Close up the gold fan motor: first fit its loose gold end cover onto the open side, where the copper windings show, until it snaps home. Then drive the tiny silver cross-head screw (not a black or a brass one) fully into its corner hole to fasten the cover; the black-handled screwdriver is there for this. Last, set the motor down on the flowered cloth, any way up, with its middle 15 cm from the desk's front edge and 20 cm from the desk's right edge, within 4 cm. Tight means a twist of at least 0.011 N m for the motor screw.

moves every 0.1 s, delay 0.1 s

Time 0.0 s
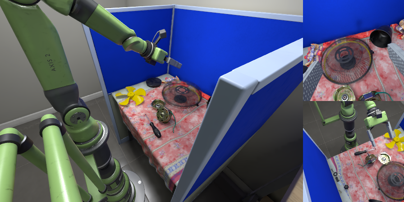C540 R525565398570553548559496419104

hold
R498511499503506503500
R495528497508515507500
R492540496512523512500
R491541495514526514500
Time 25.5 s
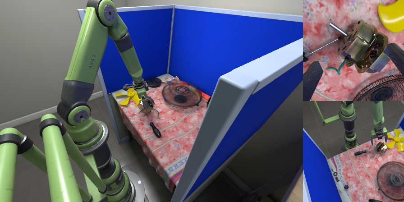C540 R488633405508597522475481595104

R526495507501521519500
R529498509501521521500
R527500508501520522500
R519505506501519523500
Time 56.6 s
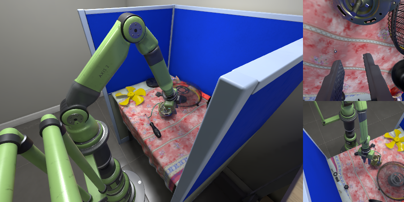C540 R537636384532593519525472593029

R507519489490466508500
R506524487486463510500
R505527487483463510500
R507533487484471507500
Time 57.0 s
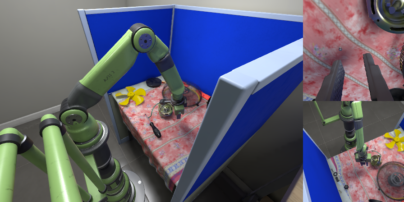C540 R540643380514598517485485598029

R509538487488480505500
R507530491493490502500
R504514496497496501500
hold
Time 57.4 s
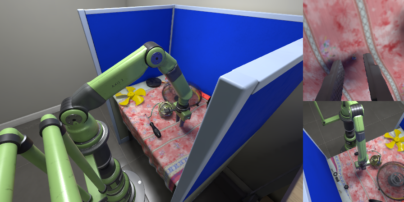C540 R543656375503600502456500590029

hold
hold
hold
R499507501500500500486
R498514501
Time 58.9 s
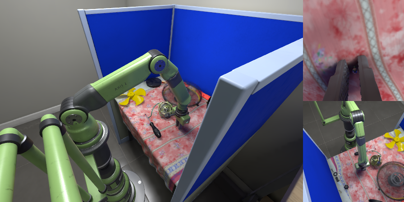C540 R543664375503600501456500590015

hold
hold
hold
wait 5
R500495500
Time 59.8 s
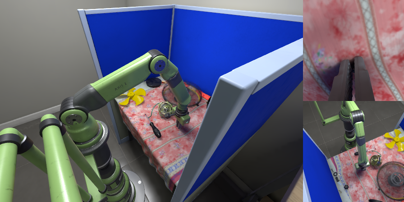C540 R543664375503600501456500590006

R500489500
R500479500
R500475500
R500481500
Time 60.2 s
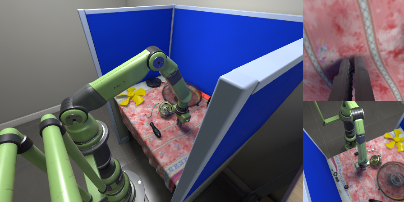C540 R543659375503600501456500590006

R500492500
R499499500
hold
R500500500
R495497501504498500500
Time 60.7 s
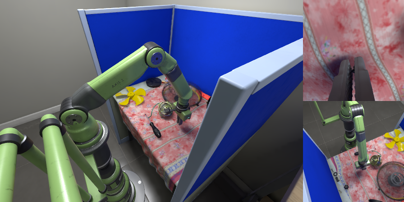C540 R543655375503600501456500590006

R485492504512495500500
R478489506516493499500
R477489506516493498500
R479491506514493498500
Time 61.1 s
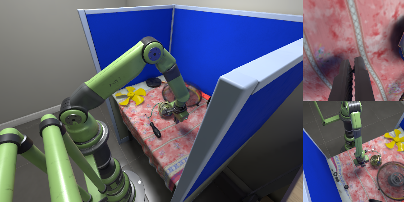C540 R537652377503599516450487586006

R480494507513494499500
R481497509513493499500
R481499511514493500500
R482500512515492500500
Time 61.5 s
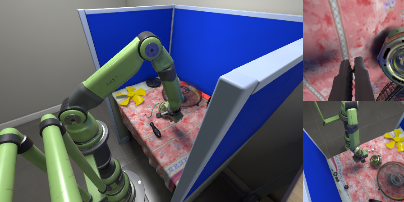C540 R529650380502594534442474577006

R482501513517491500500
R483501514520490498500
R483500515523489496500
R482500515523490495500
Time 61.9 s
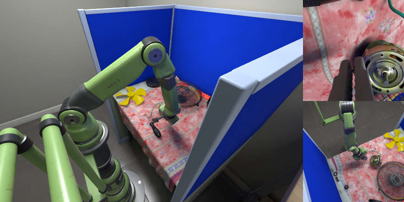C540 R522650385498583556434457562006

R479501515521493495500
R481501513515496496500
R490501507508498497500
hold
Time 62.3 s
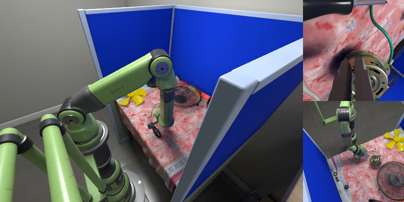C540 R515651390497567574427448544006

hold
hold
R499504504500499500500
R498508508500498501500
R497511511
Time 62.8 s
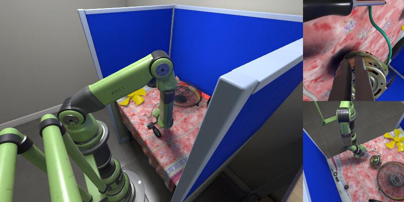C540 R515651390497566575426448543006

R499510511
R499509510
R500507508
hold
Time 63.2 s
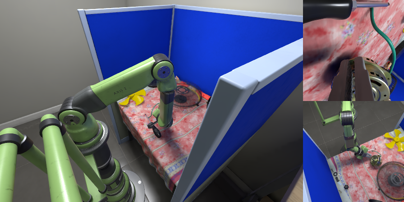C540 R514655395495566575426447542006

R500501502
hold
hold
R501501501
R502502502500500499500
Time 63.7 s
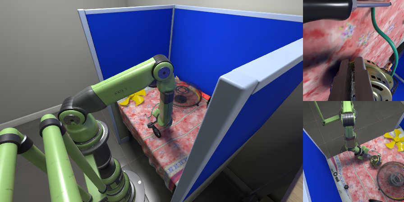C540 R514656396495566575426448542006

R501502503
R500502502
R500502502
hold
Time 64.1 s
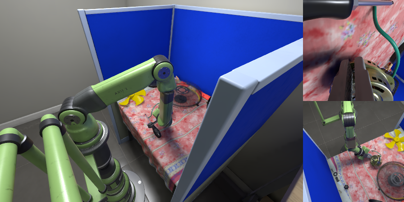C540 R514657397496566575425448542006

R500501502
R500501501
hold
hold
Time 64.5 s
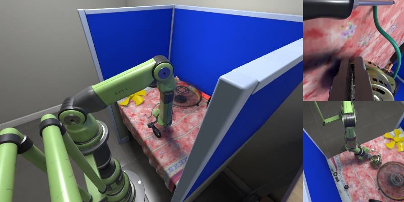C540 R514657397496566575425448542006

hold
R500501500
R500501501
R500501501
R500501501
hold
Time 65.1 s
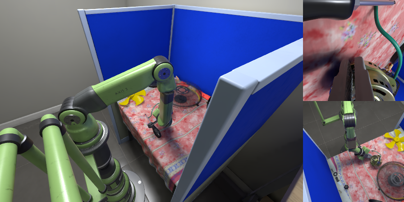C540 R514658398496566575425448542006

hold
R500500500
R500499499
hold
hold
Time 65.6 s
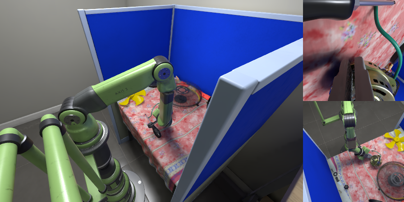C540 R514658397496566575425448542006

hold
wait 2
R500499499
hold
hold
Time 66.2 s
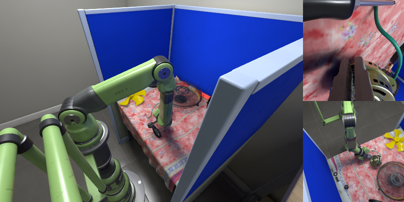C540 R514658397496566575425448542006

R500499500
hold
R500500501
R500501501500500500509
hold
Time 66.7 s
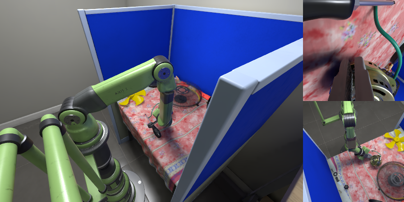C540 R514657397496566575425448542006

hold
hold
hold
hold
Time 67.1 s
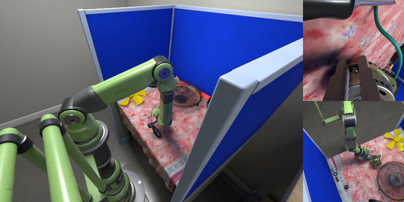C540 R514658398496566575425448542015

R500498498
R499496495
R499492490
R499488484
R499483478
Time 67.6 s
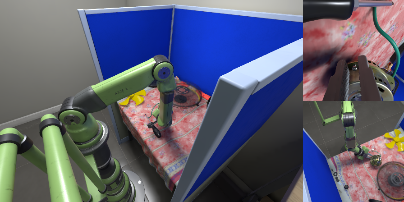C540 R514656396496566575425448542015

R499479473
R499482477
R500490487
R500498496
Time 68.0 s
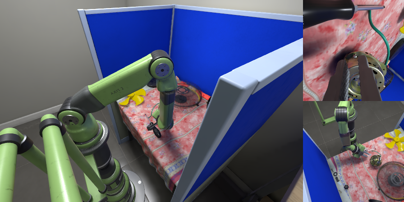C540 R514649387496566575425448542015

hold
hold
R499498496498508512509
R498496491497516525517
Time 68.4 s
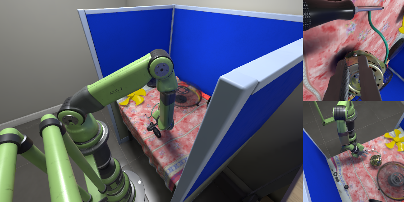C540 R514648385496566575425448542015

R498494488495522532500
R497495488495522533516
R497494488494522533500
R497494487494522533509
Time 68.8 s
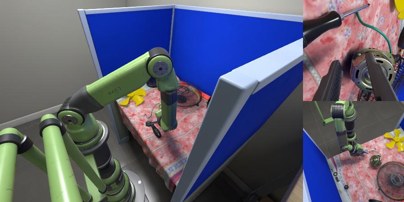C540 R513647382489568573461430560040

R497494486493521533500
R496494485493521534509
R496495485493521533500
R496497485493521533504
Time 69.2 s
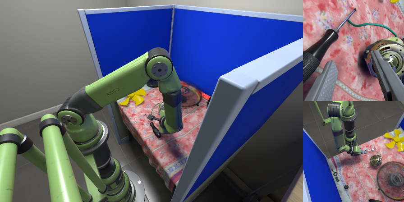C540 R512644376479567571512430570056

R495500485493520534500
R495503486493520534500
R495505487493520534500
R495506488493521534500
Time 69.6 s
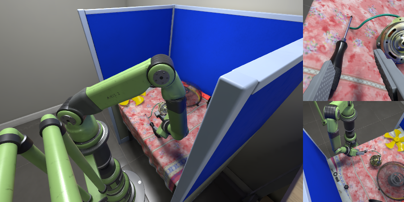C540 R510644370469563571559453566060

R495507489493520533500
R496507490493519531500
R498505493495513520500
hold
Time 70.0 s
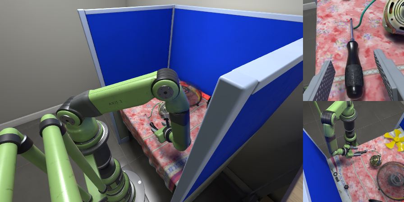C540 R508646366463554575587492549060

hold
hold
R498510504
R496521508
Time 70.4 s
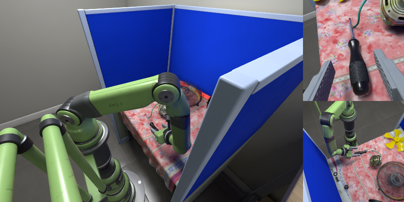C540 R508647365463553576590500544060

R495526509
R496524508500500500500
R498520505
R498515503
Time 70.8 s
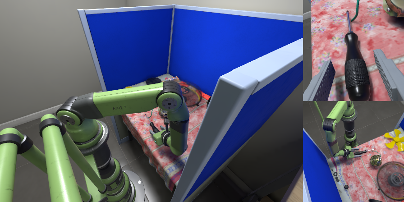C540 R506657368463553576590500544060

R500509501
hold
hold
R499500500500500500460
R499500500500500500460
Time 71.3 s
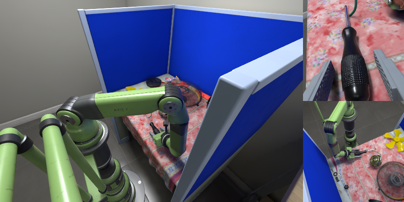C540 R506660369463553576590500544060

R500500500500500500460
R500500500500500500460
R500499500500500500460
hold
